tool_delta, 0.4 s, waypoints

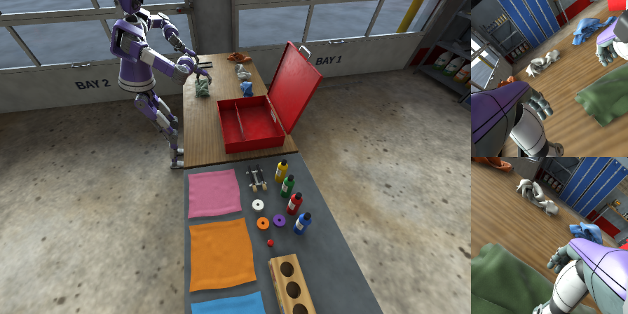R -270 828 1491, -1 100 -1, 99 1 17, 67, tips 15 6 125, 21 88 125, 4 88 125, -13 89 122. L -376 767 1675, 0 100 0, -98 0 -18, 50, tips 15 -14 124, 21 -79 125, 4 -79 125, -12 -80 121. Base. Camera 1734, -1 76 64, 100 2 0

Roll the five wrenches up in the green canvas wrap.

R501501531501501500501t500500500i500500500m500500500r500500500 L500501500500500500501t500500500i500500500m500500500r500500500 B500500500
